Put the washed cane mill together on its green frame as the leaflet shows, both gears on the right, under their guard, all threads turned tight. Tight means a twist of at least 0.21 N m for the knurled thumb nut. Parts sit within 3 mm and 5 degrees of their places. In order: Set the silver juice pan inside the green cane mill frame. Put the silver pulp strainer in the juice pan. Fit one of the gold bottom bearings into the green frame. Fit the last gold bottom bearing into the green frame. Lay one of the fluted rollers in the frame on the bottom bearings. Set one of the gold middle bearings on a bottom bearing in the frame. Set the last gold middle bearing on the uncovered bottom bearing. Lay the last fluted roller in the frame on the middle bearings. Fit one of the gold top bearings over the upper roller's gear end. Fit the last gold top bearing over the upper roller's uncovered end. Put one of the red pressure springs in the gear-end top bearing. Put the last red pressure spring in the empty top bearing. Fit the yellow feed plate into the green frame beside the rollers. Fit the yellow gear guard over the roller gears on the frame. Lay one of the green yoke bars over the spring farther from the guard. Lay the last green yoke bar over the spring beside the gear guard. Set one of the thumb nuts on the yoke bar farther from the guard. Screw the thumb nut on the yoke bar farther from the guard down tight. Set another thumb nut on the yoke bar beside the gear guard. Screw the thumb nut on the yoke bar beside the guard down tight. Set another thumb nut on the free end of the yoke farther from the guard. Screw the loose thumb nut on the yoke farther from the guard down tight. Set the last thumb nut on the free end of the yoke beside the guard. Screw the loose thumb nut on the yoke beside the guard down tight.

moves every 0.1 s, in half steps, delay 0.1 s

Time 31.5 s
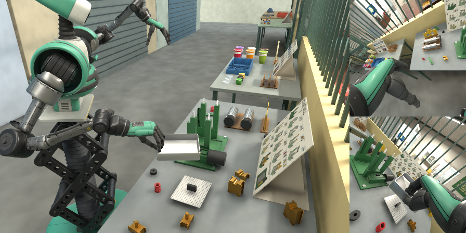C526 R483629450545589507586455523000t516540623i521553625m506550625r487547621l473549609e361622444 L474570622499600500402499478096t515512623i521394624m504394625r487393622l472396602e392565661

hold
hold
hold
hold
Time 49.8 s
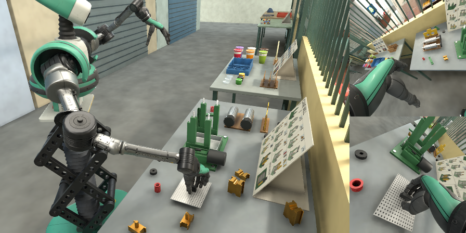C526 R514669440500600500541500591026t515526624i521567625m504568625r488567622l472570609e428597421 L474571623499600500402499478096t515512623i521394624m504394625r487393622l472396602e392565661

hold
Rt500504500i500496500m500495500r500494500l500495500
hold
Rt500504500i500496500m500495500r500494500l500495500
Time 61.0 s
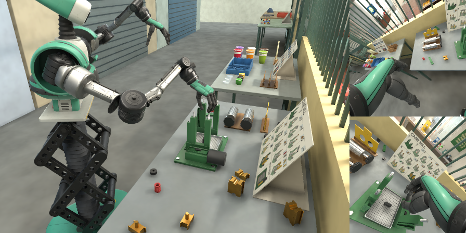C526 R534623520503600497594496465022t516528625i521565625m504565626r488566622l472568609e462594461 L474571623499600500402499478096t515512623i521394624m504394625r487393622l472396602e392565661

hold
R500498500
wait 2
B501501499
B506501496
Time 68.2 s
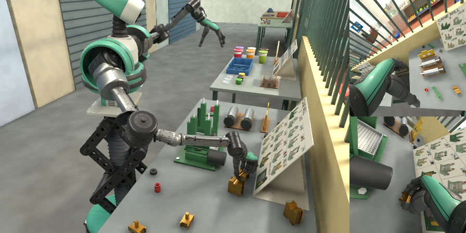C526 R565673467500600500570500572027t515525625i521568625m504566626r488565622l472566609e471604435 L547571607499600500400499503096t515512623i521394624m504394625r487393622l472396602e477565665

Rt502523492i499488496m501493497r500495498
Rt501521493i499487496m501493497
Rt500519494i500488497r500497499l500499500
Rm500494498
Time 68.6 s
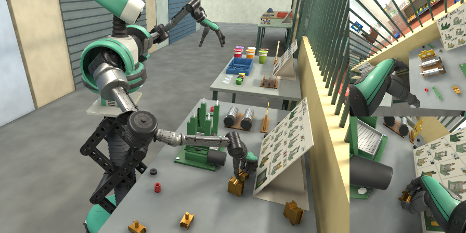C526 R565673467500600500570500572023t516527624i521567625m504565625r487563622l472563609e471604435 L547571607499600500400499503096t515512623i521394624m504394625r487393622l472396602e477565665

hold
R500496500t499518495i500489497
R499482502t499517495
R498462506t499516496i500490498m500495499
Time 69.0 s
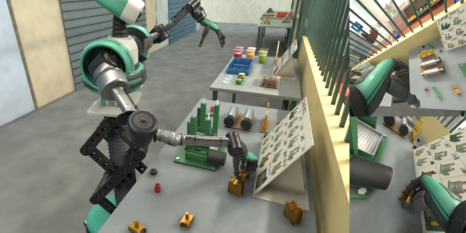C526 R565672467500600501570500572024t516527624i521567625m504565625r487563622l472562609e471603435 L547571607499600500400499503096t515512623i521394624m504394625r487393622l472396602e477565665

R496442524500496500500t499515496m500496499
R492428544501494498500t499514496i499491498
R486418561503490497500t499513497i499492498
R479416569503488497500t499512497i499493498m500497499r501498499
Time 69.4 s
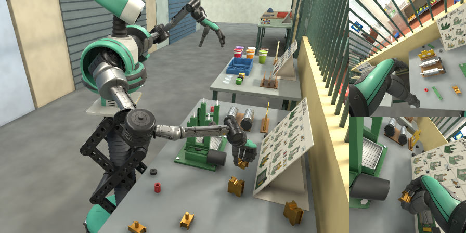C526 R564660473501600501567499574024t516526624i521566626m504565625r487563622l472562609e470600432 L547571607499600500400499503096t515512623i521394624m504394625r487393622l472396602e477565665

R476416572503488497500t498511497i500494498e500476487
R473416573506488496500t498510497m500498499e503476491
R469420574506486496500t500509498r500499500
R466422575506484496500i500492498
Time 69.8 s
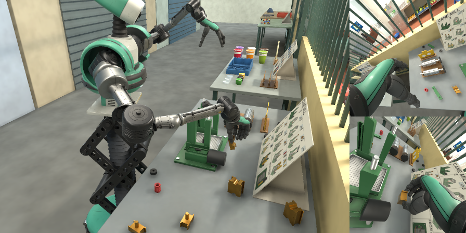C526 R558640491504600505559494581021t512529624i521567626m504562624r488562621l472562609e470595430 L547571607499600500400499503096t515512623i521394624m504394625r487393622l472396602e477565665

R464424577506484496500t503508498i499491498m500499500
R461426578508482496500t503509498r500499500
R458432581507482498500t503510498i499491498l501499500
R458436583508482496500m500499500
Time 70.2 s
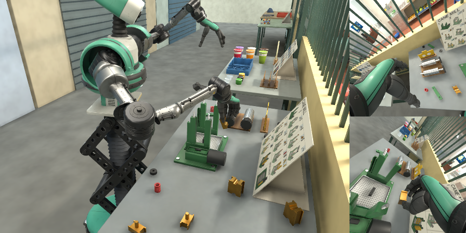C526 R550625508507599510548488587021t513529624i521567626m504562624r488562621l472562609e472593430 L547571607499600500400499503096t515512623i521394624m504394625r487393622l472396602e477565665

R458442587508480496500t502508498r500499500
R459448590508480496500t502507499i500492498
R463458591509480497500t502506499m500501500e537500529
R469472587509482497500t502505499i500493498e536502531
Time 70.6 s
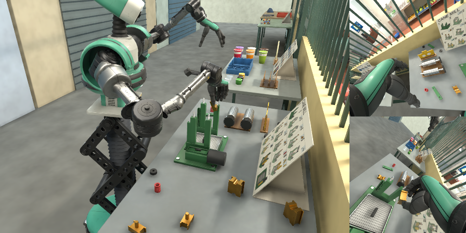C526 R542615525508599515536483592021t514528624i521567626m504561624r488561621l473561609e477593434 L547571607499600500400499503096t515512623i521394624m504394625r487393622l472396602e477565665

R478490564507486498500t502504499
R487506540503492499500i499494499
R494508517
Rt501507499
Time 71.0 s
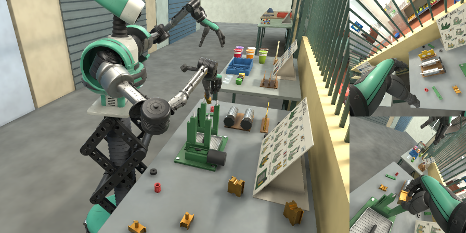C526 R538614537508598519528479594022t515527624i521566626m504562624r488561621l473561609e483595440 L547571607499600500400499503096t515512623i521394624m504394625r487393622l472396602e477565665

R500500500502500501500
Rt501506499
R499498502t501505499
Rt501504499i500495499m500501501
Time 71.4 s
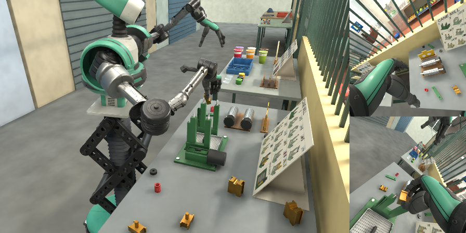C526 R538614538507598520528479594022t515527625i521567626m504562624r488561621l473561609e483595440 L547571607499600500400499503096t515512623i521394624m504394625r487393622l472396602e477565665

Rt501503499i500496499
hold
Rt501503499i500497499
R500502500499506497500
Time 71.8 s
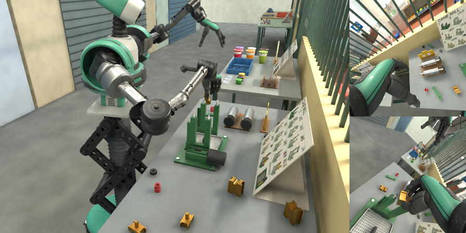C526 R538614538507598520528479594024t515526624i521566626m504563625r488561621l473561609e483595440 L547571607499600500400499503096t515512623i521394624m504394625r487393622l472396602e477565665

R499504502499512496500t501505499i500496499
R497508501499510496500t501508499i500495499m500499500
R497508501t501509498i500494498m500499499r500502500l500502500
R500512500t499500501i500501500m500501500r500504500l500506500
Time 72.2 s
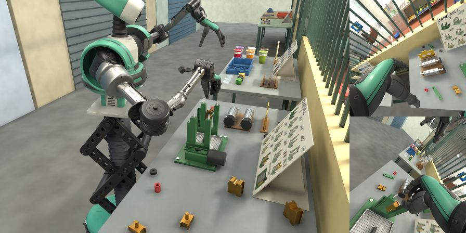C526 R538615538511598519533479592014t516533623i521562625m504562625r488561621l473561609e482595439 L547571607499600500400499503096t515512623i521394624m504394625r487393622l472396602e477565665

R500512500t499497501
R500508500
hold
hold
